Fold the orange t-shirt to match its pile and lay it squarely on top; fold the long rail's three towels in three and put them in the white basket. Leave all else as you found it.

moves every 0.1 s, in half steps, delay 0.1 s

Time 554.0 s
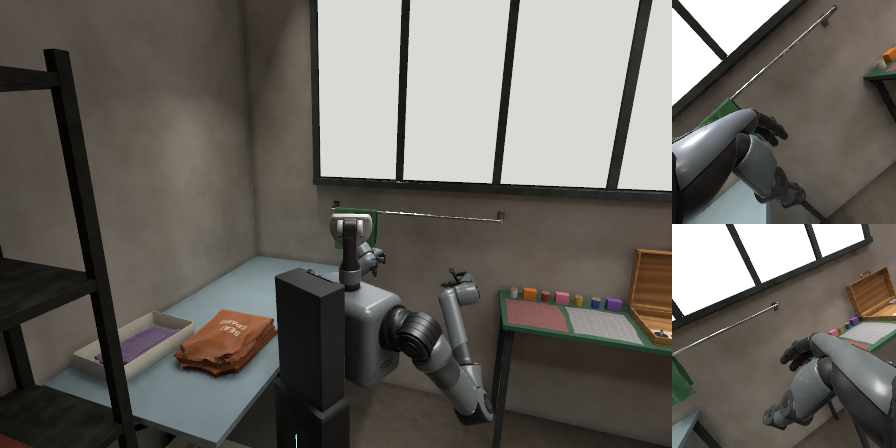C515 R615652591463537585587483546071t517504624i528591625m506591625r483592621e596698471 L547664655516592536458539418072t517497624i528409625m506408625r483408621e463688597

R480480452522506524500t500504500i500497500m500498500 L448490492503494503500t500501500i500501500m500501500
R480482452520506524500t500501500i500499500m500499500r500499500 L450490491503494501500t500501500
R482482458519504523500t500503500i500498500m500499500 L454490492504494500500t500504500
R484484463518504519500t500499500i500501500r500499500 L459492494504494500500
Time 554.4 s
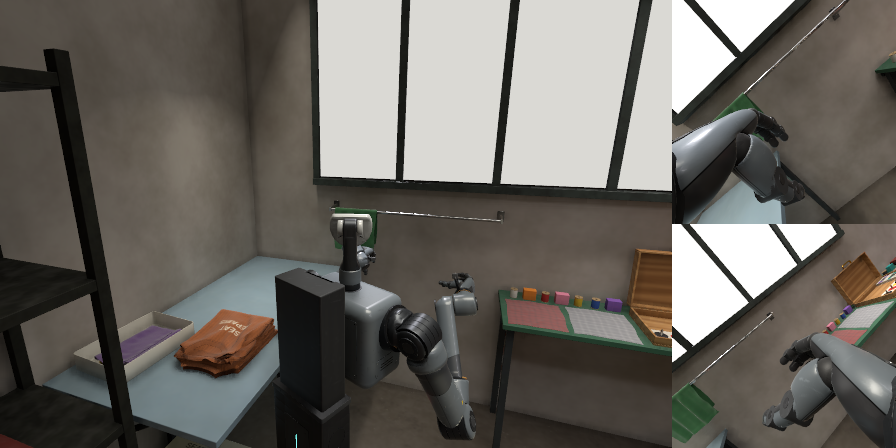C515 R611647580462516591592493540069t517504624i527589625m506590625r483591621e583706466 L536662654513591539462541417068t517495624i527411625m506410625r483409621e457689594

R487488471514504514500m500501500 L467494498
R490492480511502511500i500501500m500501500 L478496498501496502500
R496496491505500507500 L489498498
hold
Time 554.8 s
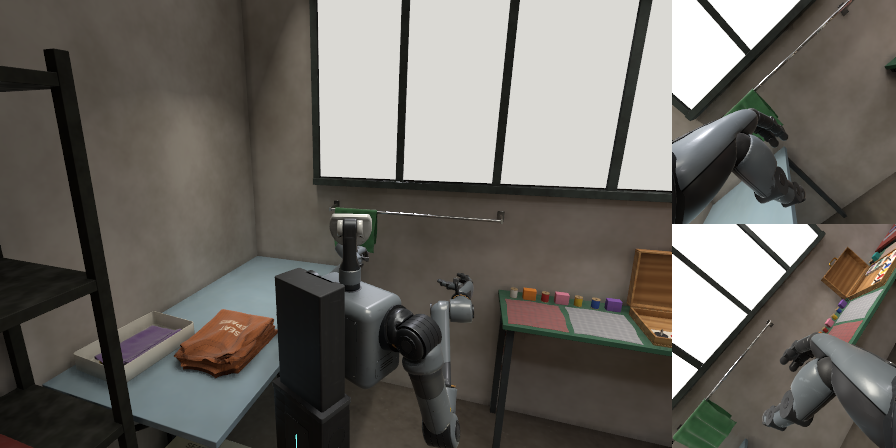C515 R608644573463500593593500537070t517504624i527590625m506590625r483591621e573709463 L528660653511590541465543416070t517496624i527410625m506410625r483409621e453689591

hold
hold
B501500500
B506500500
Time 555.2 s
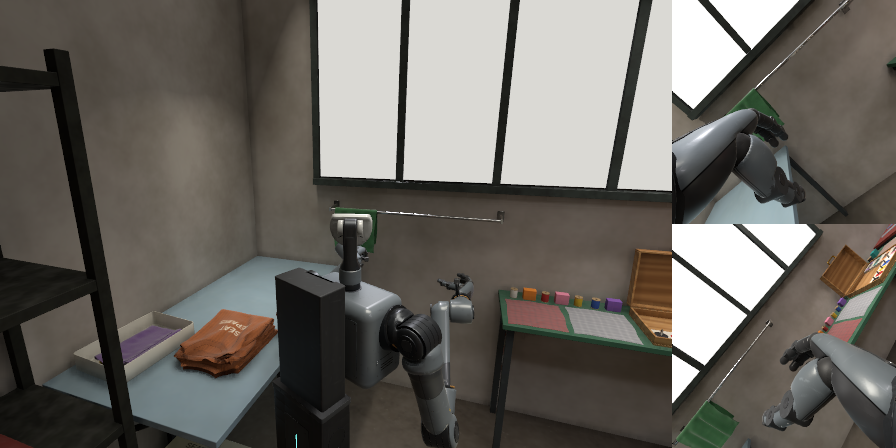C515 R608643573463500593593500537070t517504624i527590625m506590625r483591621e573709463 L528660653511590541465542416070t517496624i527410625m506410625r483409621e453689591

B516500500
B527500500
B536500500
B545500500
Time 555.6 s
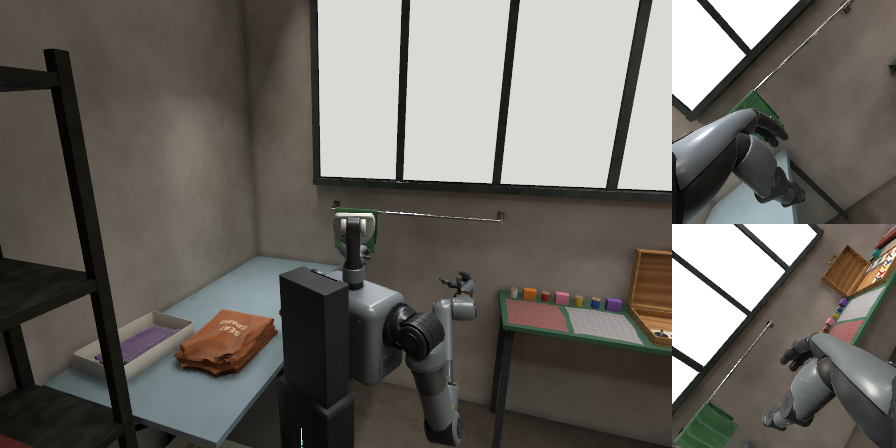C515 R612643577463500593593500537070t517504624i527590625m506590625r483591621e578709468 L532660657511590541466543416070t517496624i527410625m506410625r483409621e457689596

B553500500
B558500500
B563500500
B564500500
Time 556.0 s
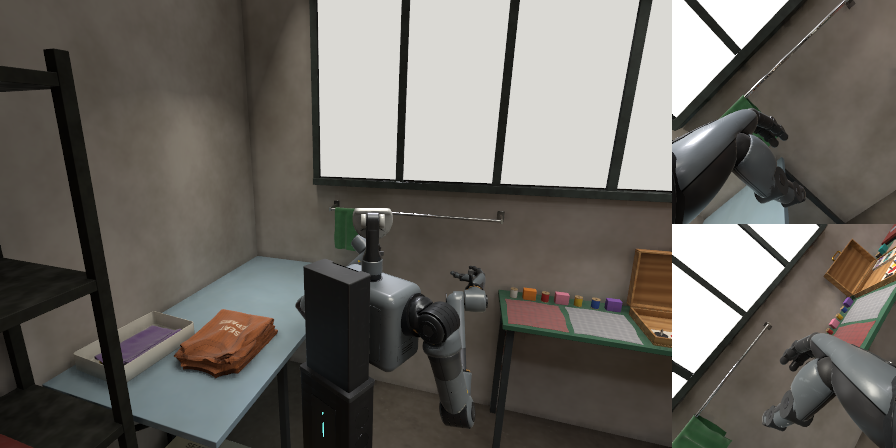C515 R628643594463500593593500537070t517504624i527590625m506590625r483591621e593709484 L548660673511590541466543416070t517496624i527410625m506410625r483409621e473689612

B565500500
B565500500
R499500498 B562500500
B557500500
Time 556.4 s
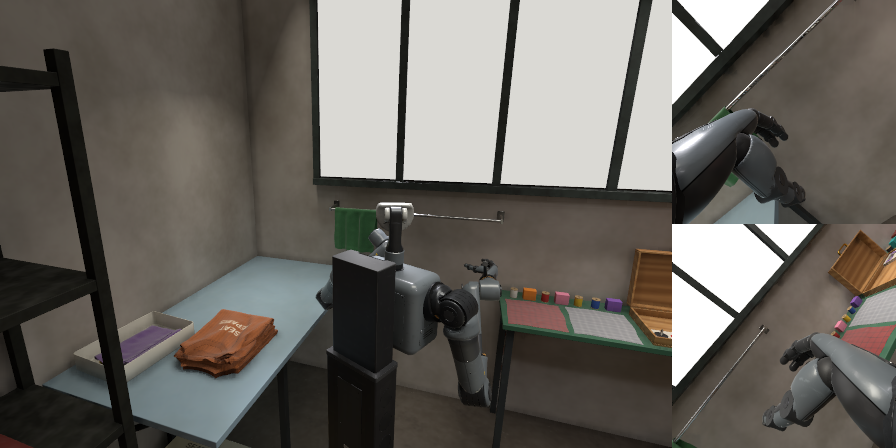C515 R648643615463500593593500537070t517504624i527590625m506590625r483591621e613709505 L568660694511590541465542416070t517496624i527410625m506410625r483409621e493689633

B551500500
B543500500
B535500500
B524500500
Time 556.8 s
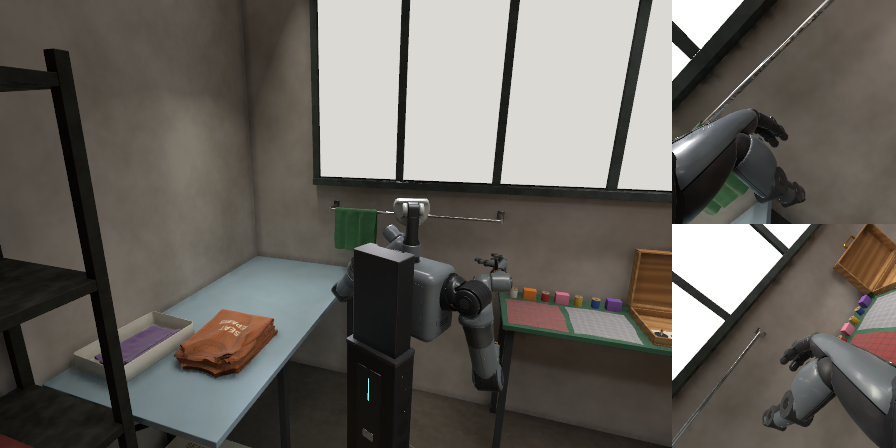C515 R664644632463500593593500537070t517504624i527590625m506590625r483591621e629709521 L584661711511591541465542416070t517496624i527410625m506410625r483409621e509689649

B514500500
B505500502
B504500510
B508500522
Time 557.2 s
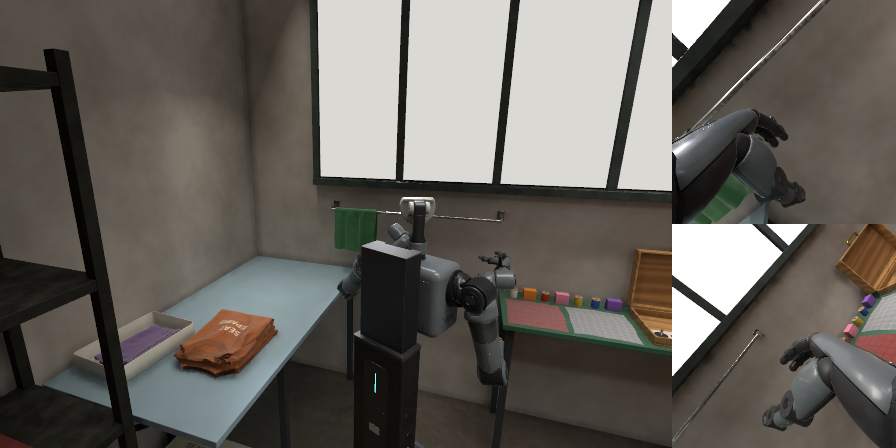C515 R669644637463500593593500537070t517504624i527590625m506590625r483591621e635709527 L589660716511591541466542416070t517496624i527410625m506410625r483409621e513689654

L499502503 B513500536
R501504508 L500504506 B518501547
B522501557
R497498503 L496500501 B526501563
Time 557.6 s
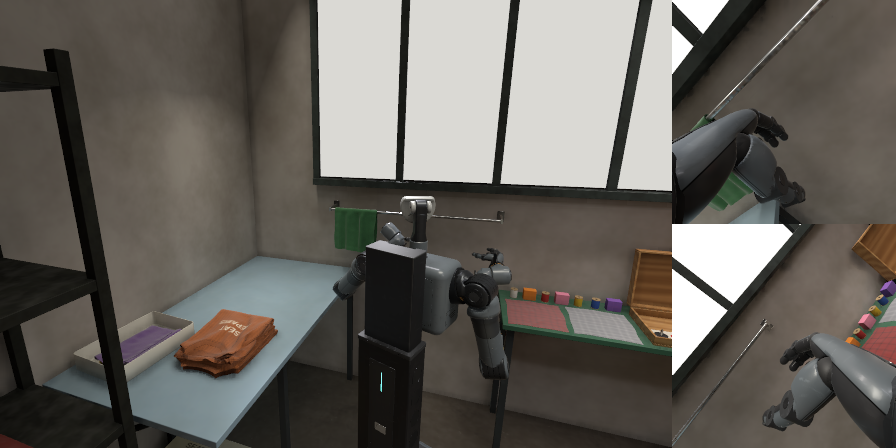C515 R664644651454500589589500546070t517504624i527590625m506590625r483591621e640709538 L576660722507590542474542413070t517496624i527410625m506410625r483409621e508689653

B528502568
B529502574
B530502574
B530502572
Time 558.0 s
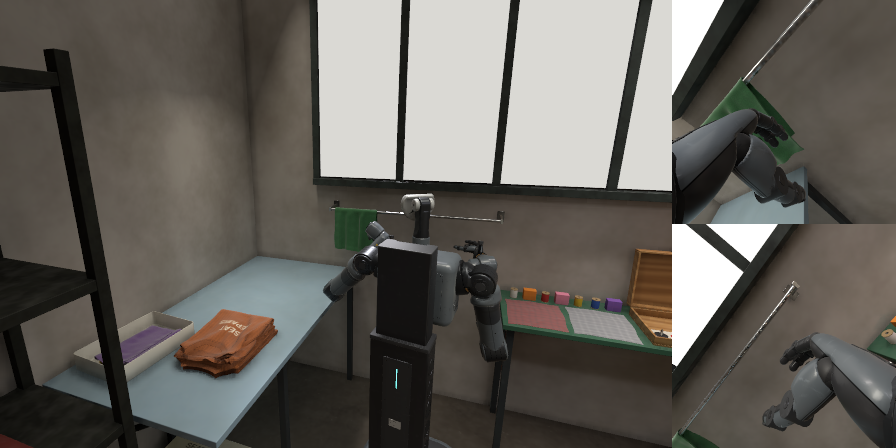C515 R649644680436500577577500564070t517504624i527590625m506590625r483591621e650709564 L548660730498590543493542410070t517496624i527410625m506410625r483409621e496690648

B529502571
B526502566
B523502558
B520501549
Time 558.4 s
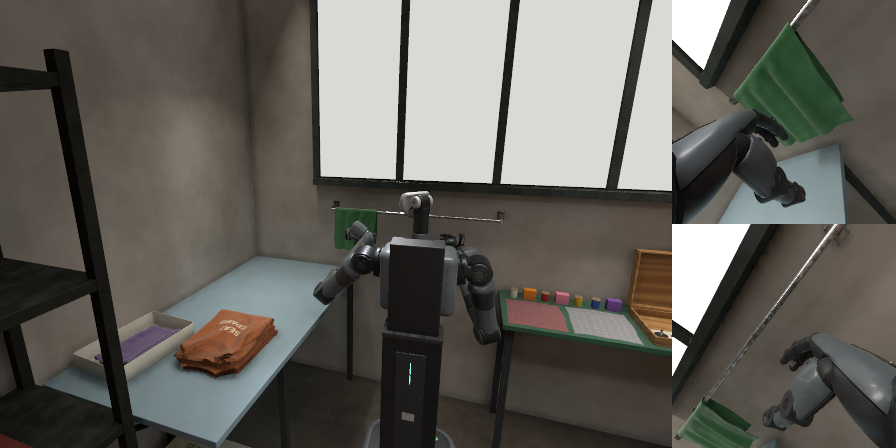C515 R628644705421500562562500579070t517504624i527590625m506590625r483591621e654709592 L519660733489591541512542410070t517496624i527410625m506410625r483409621e485690641

R501500497 B516501537
L504498499 B511501525
B506500514
R505498496 L504498499
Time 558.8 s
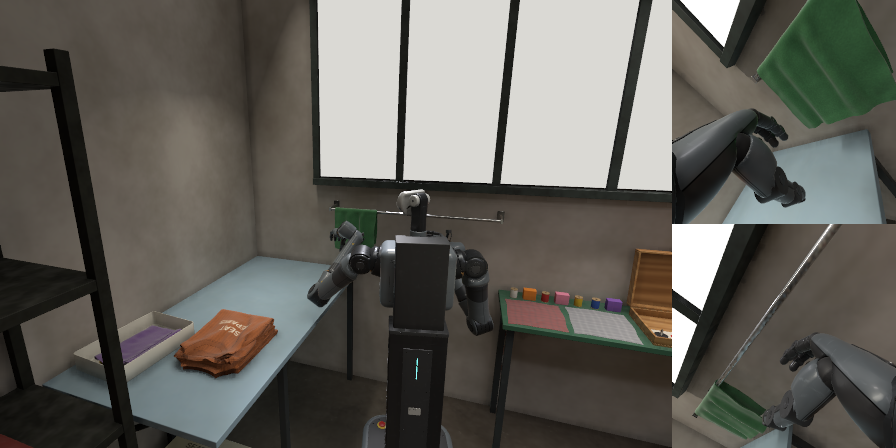C515 R614644718414500551551500586070t517504624i527590625m506590625r483591621e653709609 L502660732484591539523542412070t517496624i527410625m506410625r483409621e480690637

hold
hold
hold
hold
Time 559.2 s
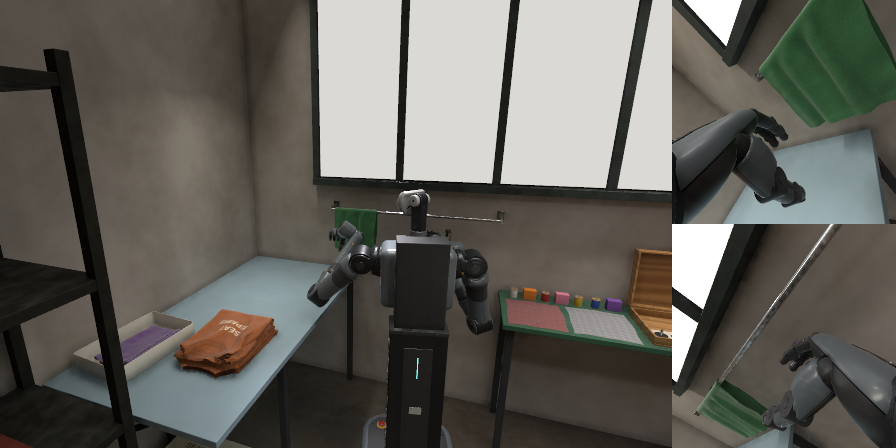C515 R614643718414500551551500586070t517504624i527590625m506590625r483591621e654709609 L502660731484590539524542413070t517496624i527410625m506410625r483409621e480689637

hold
hold
R491498510
R481498524
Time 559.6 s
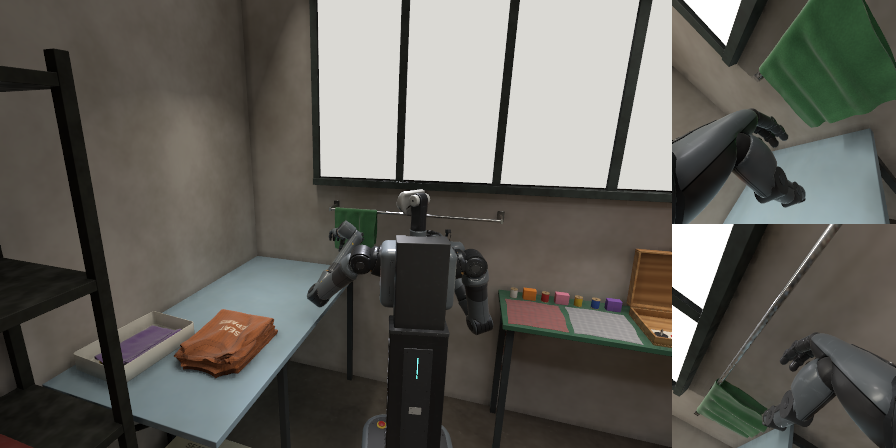C515 R613643718414500551551500586070t517504624i527590625m506590625r483591621e654709609 L502660732484590539524542413070t517496624i527410625m506410625r483409621e480689637

R473496536e492496540
R468496544t500499500i500501500e505490547
R462496551e497488555
R459494554t500498500m500501500r500501500e489486556
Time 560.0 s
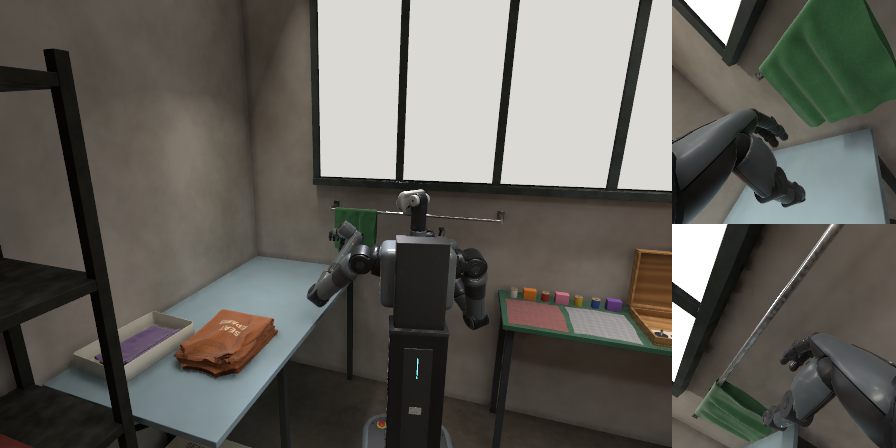C515 R607643727414500551551500586070t517503624i528590625m506590625r483591621e653708618 L501660732484590539524542413070t517496624i527410625m506410625r483409621e480689637

R455494556500502500500i500501500e490482557
R454496554i500501500e495480555
R452496555m500501500r500501500e494478556
R452496553t500499500i500501500m500501500r500501500e495474555
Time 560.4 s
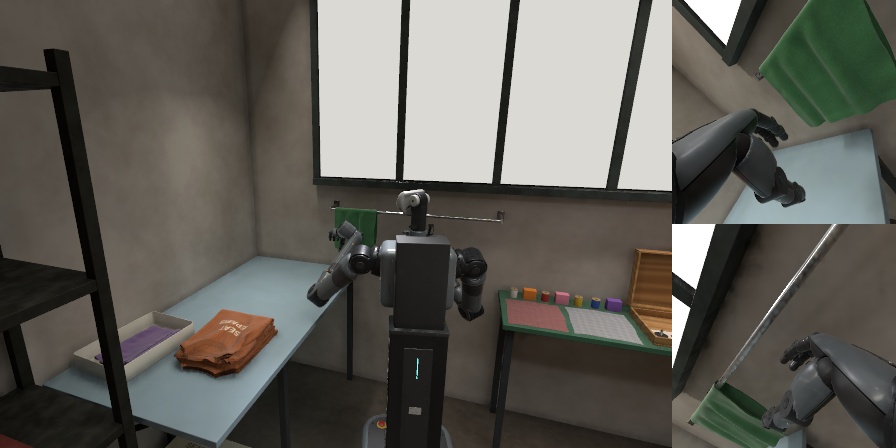C515 R597642739414500551551500586073t517502624i528591625m506591625r483591621e651704630 L501660732484590539524542413070t517496624i527410625m506410625r483409621e480689637

R448494548e499470554
R444496545500502500500m500501500e489472549
R443498541e484472547
R440498540e489468549
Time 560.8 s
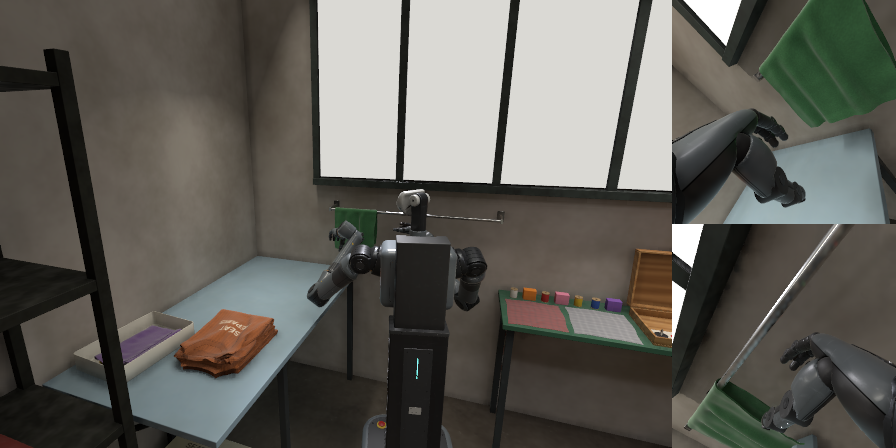C515 R585641750414500552552500586074t517501624i528592625m506592625r483592621e650698642 L501660732483590539524542413070t517496624i527410625m506410625r483409621e480689637

R440498538e491464550
R442498537e491462549
R444498532e491462544
R450498526e483468534
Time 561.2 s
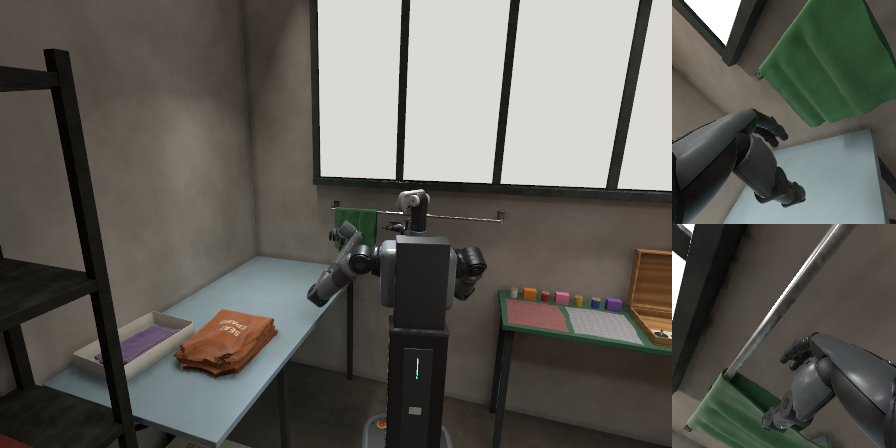C515 R572640759415500552552500585075t517501624i528592625m506593625r483592621e647690653 L501660732483590539524542413070t517496624i527410625m506410625r483409621e480690637

R460498519
R469498514
R483500506
R496500501
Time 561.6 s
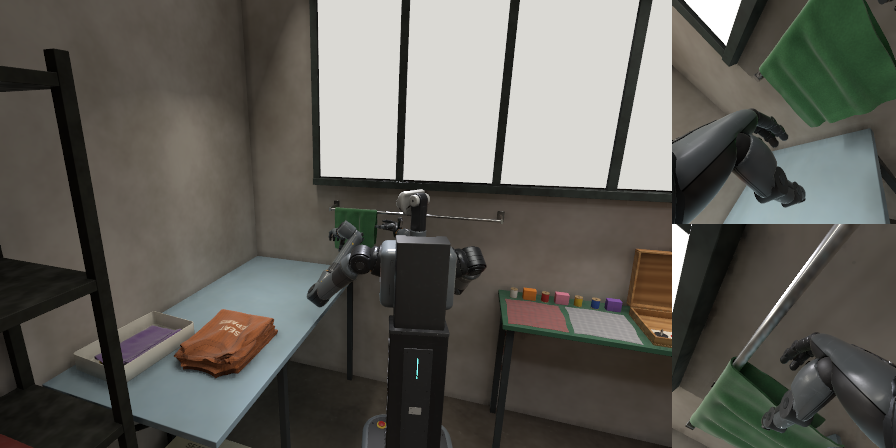C515 R563640763415500552552500585075t517501624i528592625m506593625r483592621e642685659 L501660732484590539524542413070t517496624i527410625m506410625r483409621e480689637

hold
hold
hold
hold
R494500502
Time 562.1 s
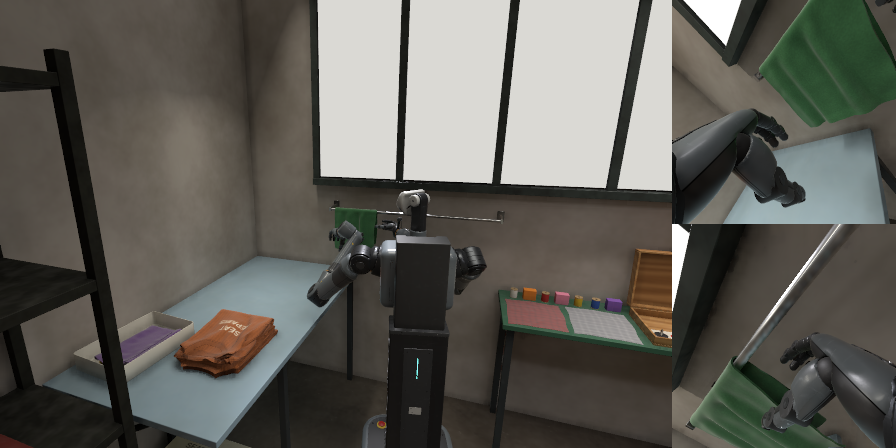C515 R563640763415500552552500585075t517501624i528592625m506593625r483592621e642685659 L501660732484590539524542413070t517496624i527410625m506410625r483409621e480689637

R485500506
R478498509
R474498510
R468498512
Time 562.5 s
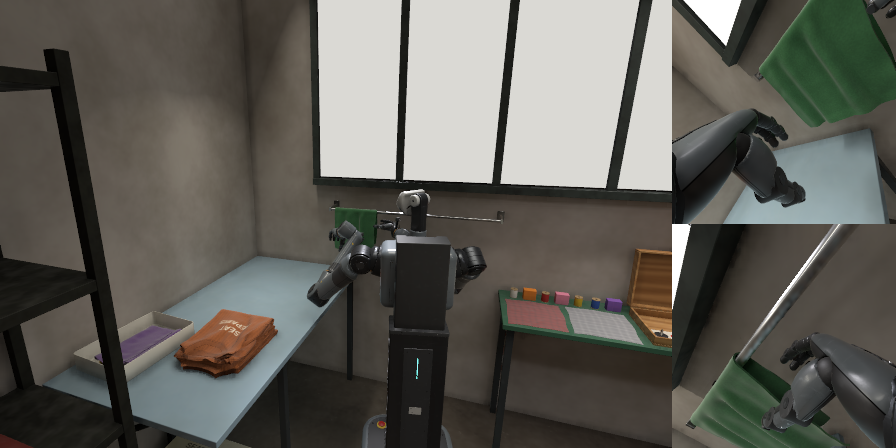C515 R560640764415500552552500585075t517501624i528592625m506593625r483592621e639684660 L501660732484590539524542413070t517496624i527410625m506410625r483409621e480689637

R467498515e475484512
R469498514
R472500511
R478500509
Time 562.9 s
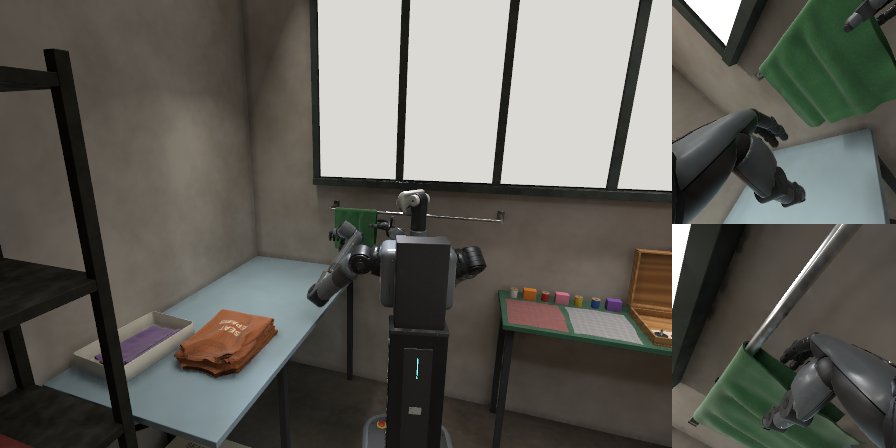C515 R553639768415500552552500585075t517501624i528592625m506593625r483592621e633681662 L501660732483590539524542413070t517496624i527410625m506410625r483409621e480689637

R483500506501500497500
hold
R498498501500500500500
Rt500501500i500497500m500497500r500497500
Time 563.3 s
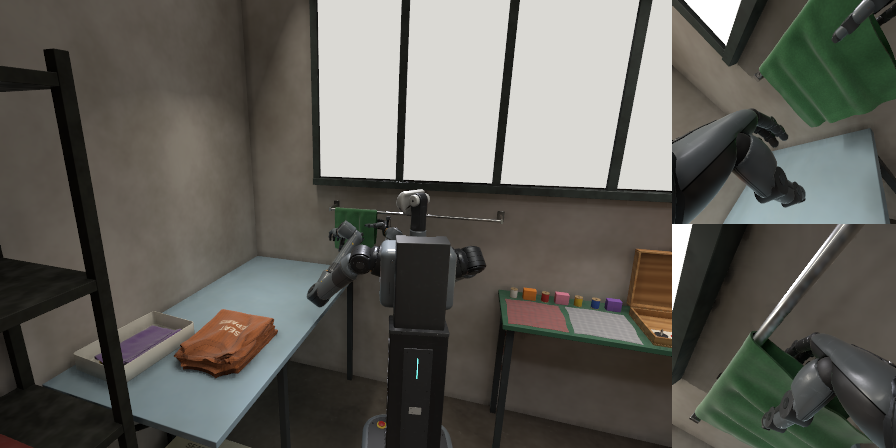C515 R550639769415501552552499585075t517501624i528592625m506593625r483592621e630680663 L501660732484590539524542413070t517496624i527410625m506410625r483409621e480689637

Rt500503500i500495500m500495500r500495500
Rr500495500
Rt500503500i500497500m500496500
Rt500503500
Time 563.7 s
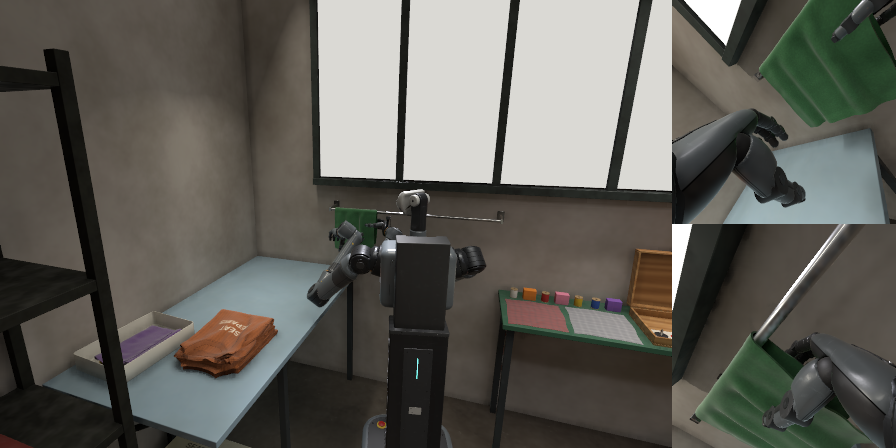C515 R549639769415500552552500585067t517504624i527587625m506588625r484587621e629680663 L501660732484590539524542413070t517496624i527410625m506410625r483409621e480689637

Ri500499500
Rt500499500
Rt500503500i500497500m500498500
Rt500500499i500498500r500498500
Rt500506500i500495500m500495500r500495500
Rt500504500i500495500m500495500
Rt500505500r500495500
Rt500504500
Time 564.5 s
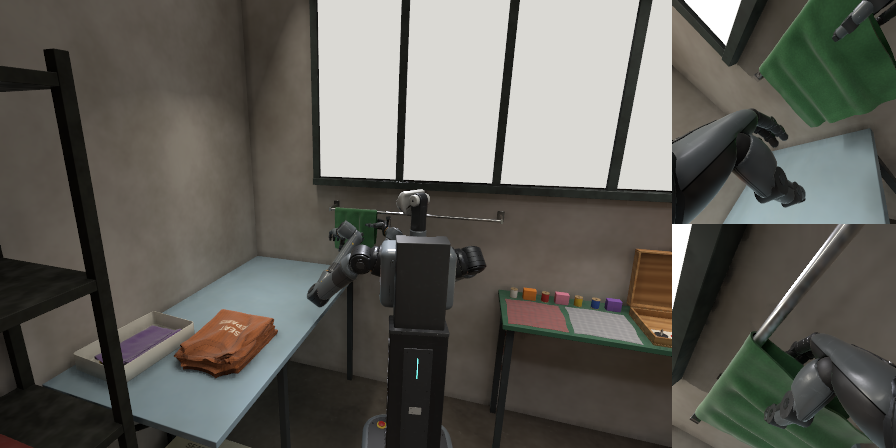C515 R550639769415500552552500585056t517509624i527582625m506582625r484583621e629680663 L501660732484590539524542413070t517496624i527410625m506410625r483409621e480689637

Rt500501500i500499500
Rt500506500i500496500m500497500r501493500
Rt500504500i500495500m500495500r500495500
Rt500504500i500495500m500495500r500495500
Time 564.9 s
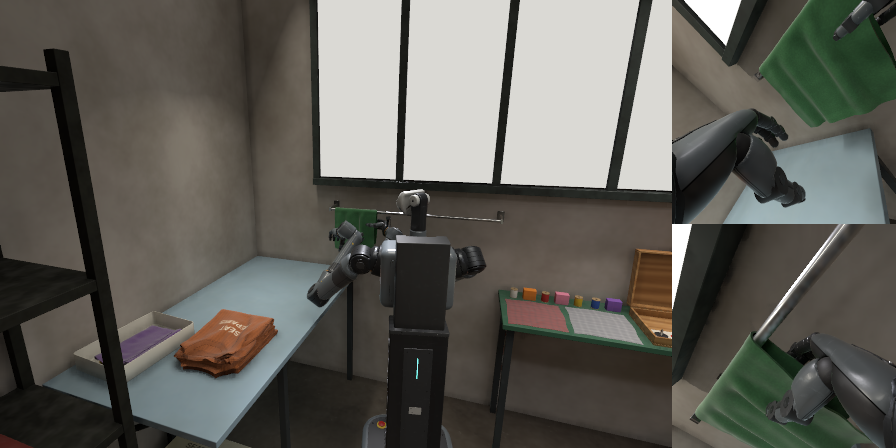C515 R550639769415500552552500585048t517514624i526578625m506579625r485577621e629680663 L501660732484590539524542413070t517496624i527410625m506410625r483409621e480689637

Rt500504500m500496500
Rm500499500
Rt500509499i500495499m500498499
Rt500503500i500497500m500496500r500497500
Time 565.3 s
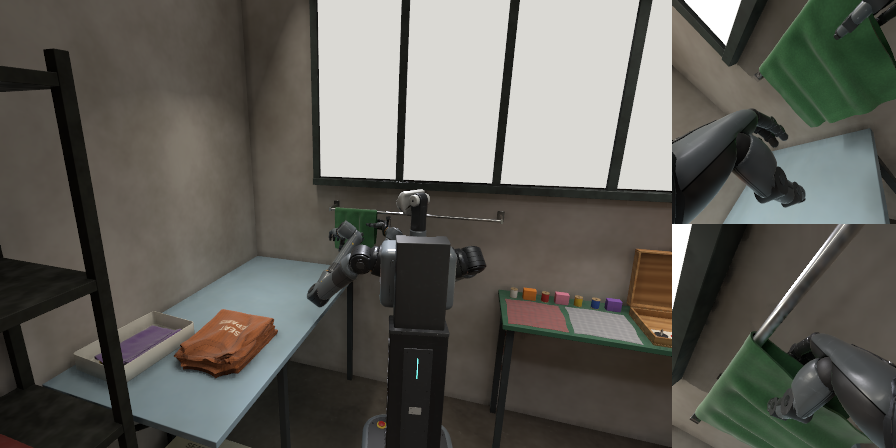C515 R550639769415500552552500585038t517520624i526574625m506574625r485574621e629680663 L501660732484590539524542413070t517496624i527410625m506410625r483409621e480689637

Rt500504500i500496500m500495500r500495500
Rt500503500i500497500m500496500
Rt500501500i500499500m500499500r500496500
Rt500504499i500498500m500499500
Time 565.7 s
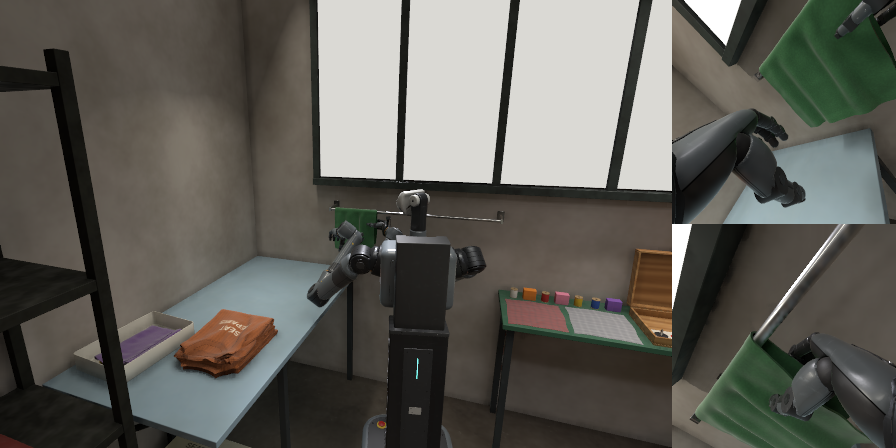C515 R550639769415500552552500585029t517524624i526569624m506570624r485570621e629680663 L501660732484590539524542413070t517496624i527410625m506410625r483409621e480689637

Rt500501500m500498500
Rt500503500m500499500
Rt501508498i500496499m500497499
Rt500503500i500496500m500496500r500497500
Rt500503500m500496500r500495500
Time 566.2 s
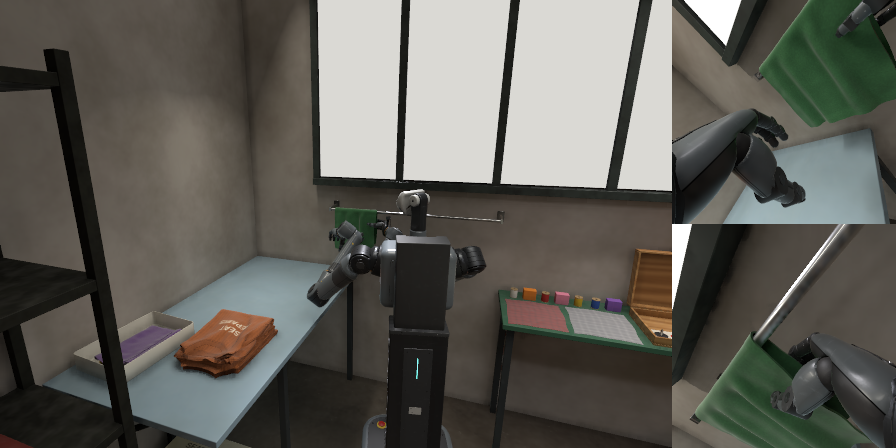C515 R550639769415500552552500585021t517529622i525567624m506568624r486568621e629680663 L501660732484590539524542413070t517496624i527410625m506410625r483409621e480689637

Ri500497501m500496501
Rt499502501i500496500m500496500r500496500
Ri500495500m500495500r500495500
Rt500503501i499495500m500495500
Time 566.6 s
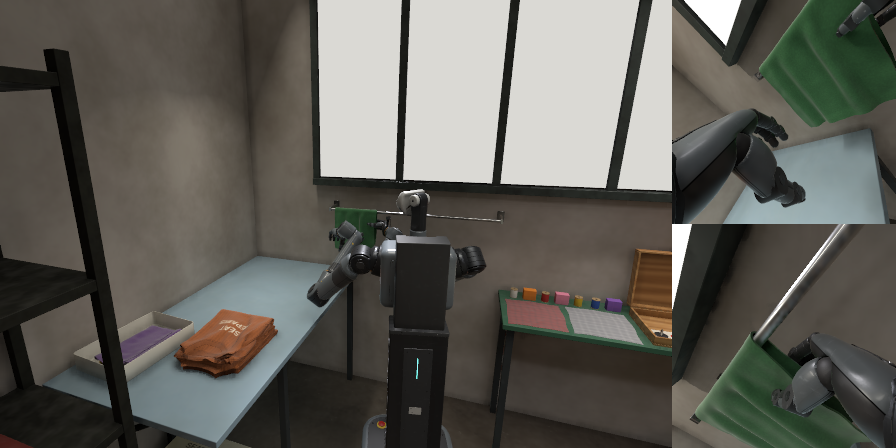C515 R550639769415500552552500585015t517531623i525562625m506562625r486563621e629680663 L501660732484590539524542413070t517496624i527410625m506410625r483409621e480689637

Rt500505500i500495500m500495500r500495500
Rt500506500i500495500m500495500r500495500
Rt500506500i499495500m500495500r500495500
Rt500505500i499495500m500495500r500495500
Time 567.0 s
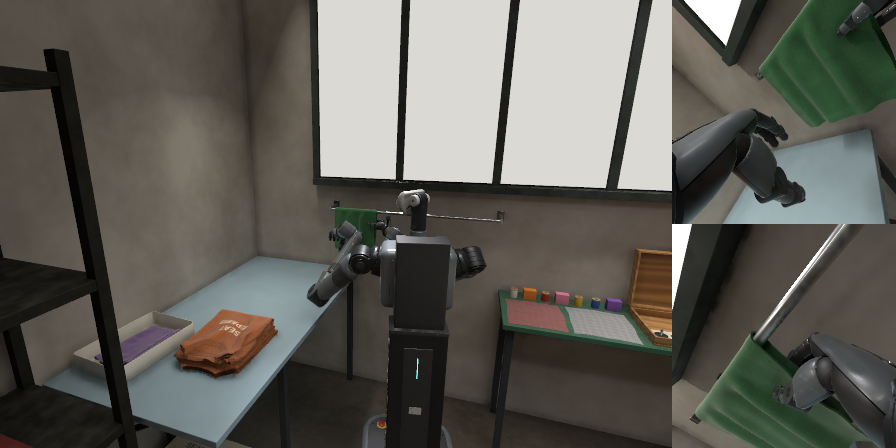C515 R550639769415500552552500585004t517535624i524556625m506556625r487557621e629680663 L501660732484590539524542413070t517496624i527410625m506410625r483409621e480689637

Rt500506500i499494500m500494500r500495500
Rt500508499i499493499m500494499r500495500
Rt500504499i499493498m500493499r500495500
Rt501513496i499492497m500495498r500496500
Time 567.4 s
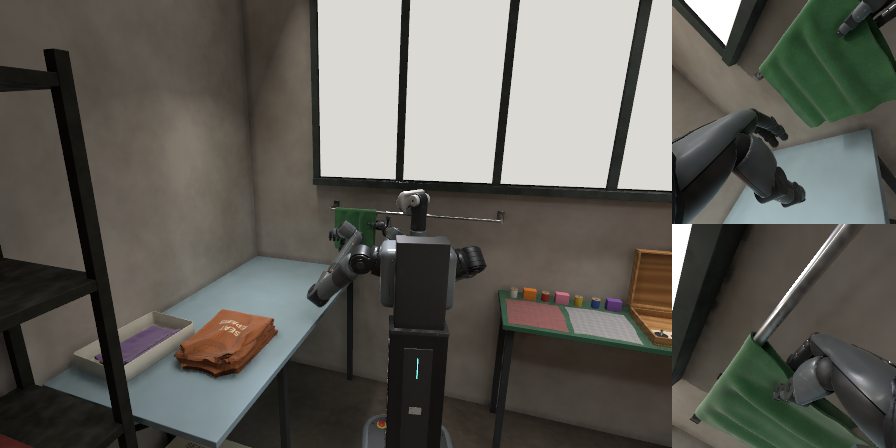C515 R550639769415500552552500585002t516535625i524554626m506553626r487551621e629680663 L501660732484590539524542413070t517496624i527410625m506410625r483409621e480689637

Rt502520494i499489496m500494497
Rt503525492i499487496m500493496
hold
hold
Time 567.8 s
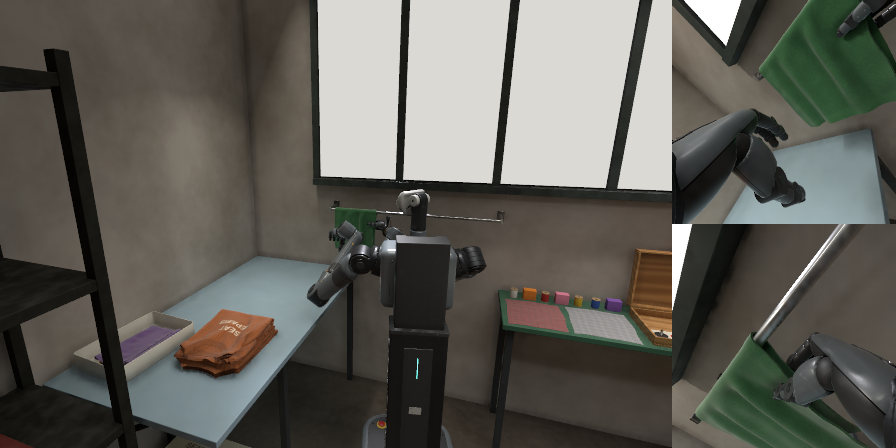C515 R550639769415500552552500585001t516535625i524552625m506553626r487548621e629680663 L501660732484590539524542413070t517496624i527410625m506410625r483409621e480689637

hold
Rm500492496
hold
R502500499
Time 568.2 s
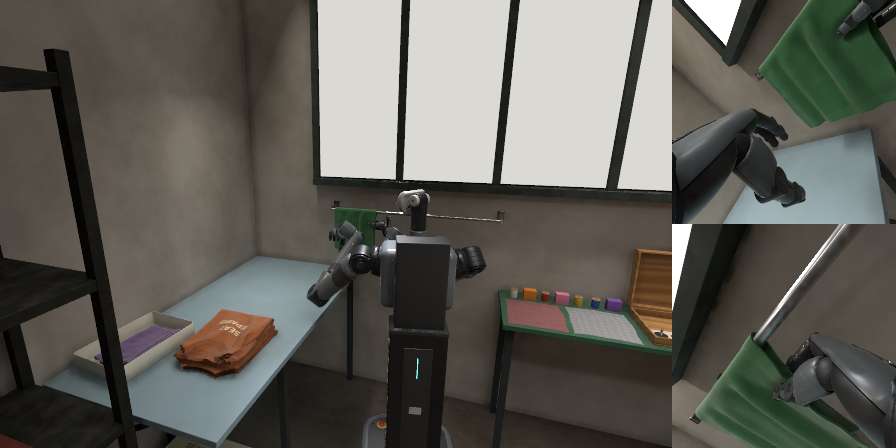C515 R550639769415500552552500585001t516535625i524552625m506553626r487548621e629680663 L501660732484590539524542413070t517496624i527410625m506410625r483409621e480689637

R509500496
R519500493
R528500489
R538500488e534512493
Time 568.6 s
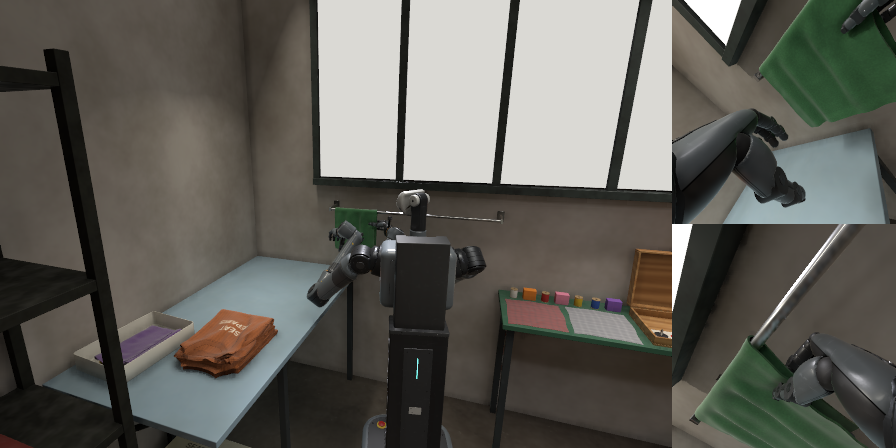C515 R553639768415500552552500585001t516535625i524552625m506553626r487548621e633681662 L501660732484590539524542413070t517496624i527410625m506410625r483409621e480689637

R542502486e540512491
R546502487e541514489
R548502486e540514487
R547502484e542512486
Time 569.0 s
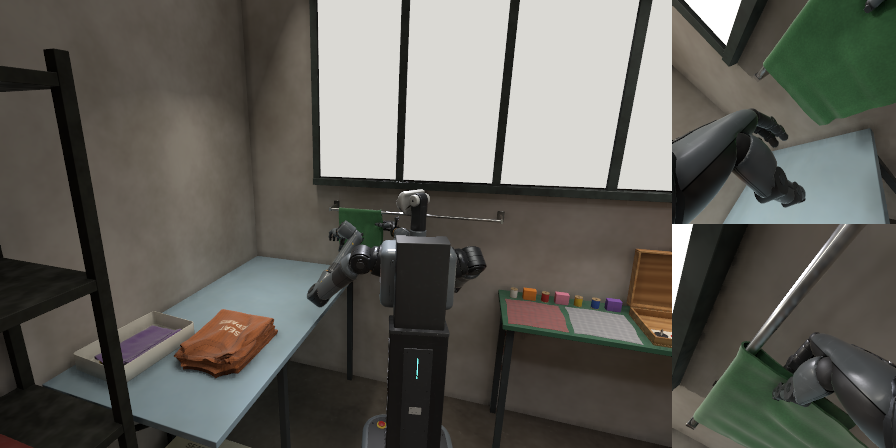C515 R563639764415500552552500585001t516535625i524552625m506553626r487548621e641684660 L501660731484590539524542413070t517496624i527410625m506410625r483409621e480689637

R547502484e542510486
R550500485e541510484
R548500486e541508484
R547502484e540508482
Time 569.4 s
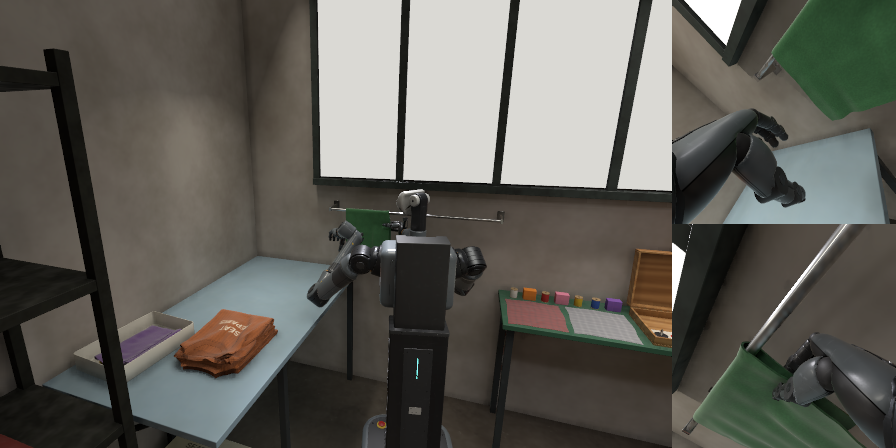C515 R572639761415500552552500585001t516535625i524552625m506553626r487548621e648686657 L501660731484590539524542413070t517496624i527410625m506410625r483409621e480689637

R547502484e540506481
R547500484e540504481
R547500484e540504481
R548502486e540504481
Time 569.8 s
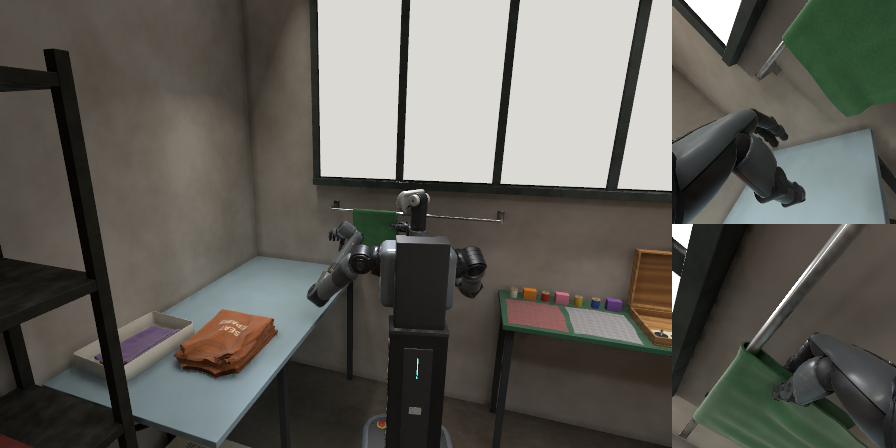C515 R582639757415501552552499585001t516535625i524552625m506553626r487548621e657687653 L501660731484590539524542413070t517496624i527410625m506410625r483409621e480689637

R546500487501502502500e539500479
R547500484e540500476
R547500484500500500500e540500476
R547500484
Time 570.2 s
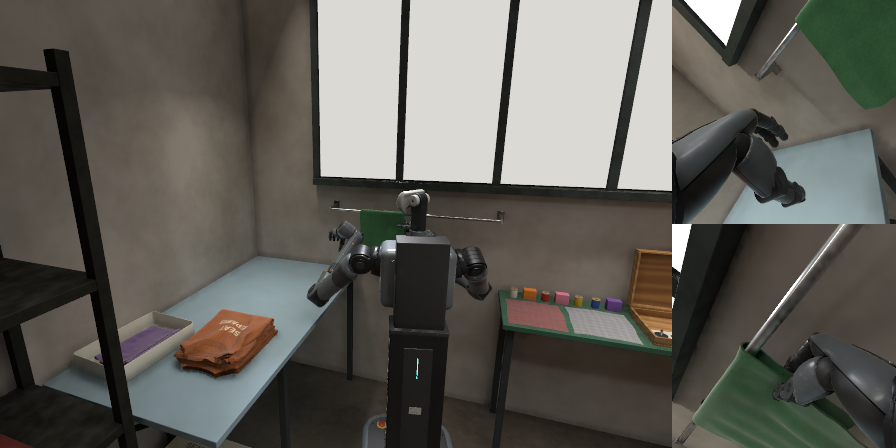C515 R592639754415500553553500585001t516535625i524552625m506553626r487548621e665687648 L501660732484590539524542413070t517496624i527410625m506410625r483409621e480689637

R547500484
R547500484
R547500484
R547500484
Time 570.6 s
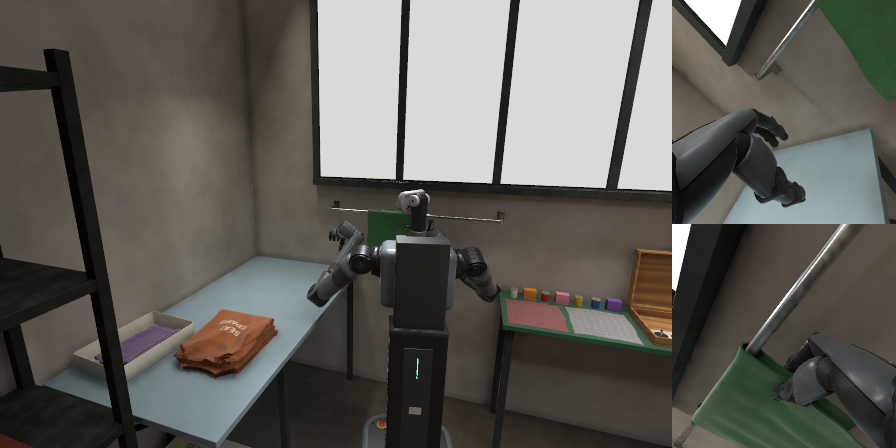C515 R603639750415500552552500585001t516535625i524552625m506553626r487548621e674687643 L501660732484590539524542413070t517496624i527410625m506410625r483409621e480690637

R547500484e540488470
R547500484e540486470
R547500484e535486469
R546500485e533486468
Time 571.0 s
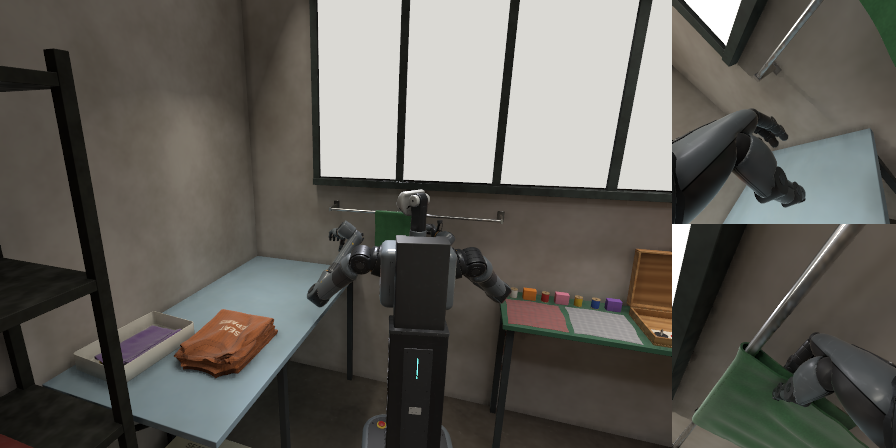C515 R613639747415500552552500585001t516535625i524552625m506553626r487548621e682685636 L501660732484590539524542413070t517496624i527410625m506410625r483409621e480690637

R542500486e529488470
R536500488e526488473
R531500490
R522500491
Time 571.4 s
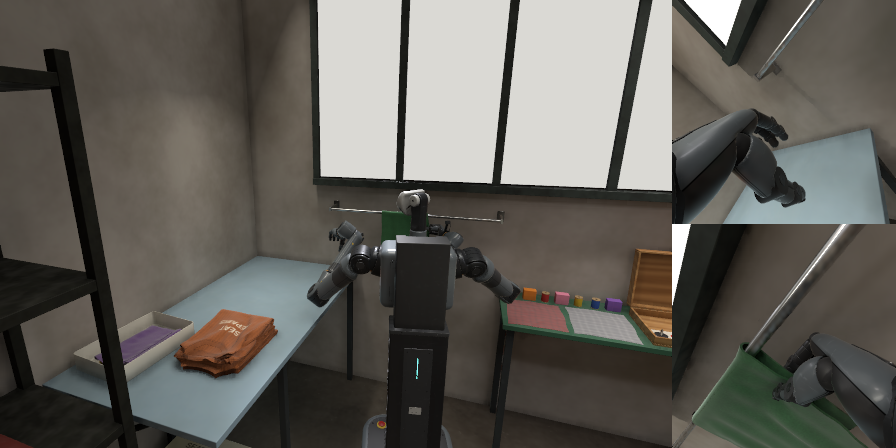C515 R622639744415500552552499585001t516535625i524552625m506553626r487548621e688682629 L501660732484590539524542413070t517496624i527410625m506410625r483409621e480689637

R511500496
hold
hold
hold
hold
